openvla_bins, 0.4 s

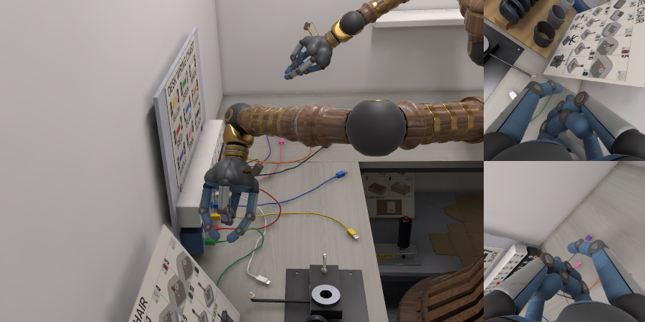R 171 -319 2017, -74 54 40, 67 68 30, 0, tips 0 27 137, 22 0 179, 0 -26 94, -23 1 179. L -42 170 1292, -14 96 -23, -23 -26 -94, 0, tips 0 -27 137, 17 0 179, 0 26 93, -18 0 178. Base. Camera 962, -6 -87 -49

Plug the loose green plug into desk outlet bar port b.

128 128 128 128 128 128 0 128 128 128 128 128 128 128 128 128 128 128 128 114 180 144 128 117 121 0 128 128 128 128 128 128 128 128 128 128 128 128 128 128 128
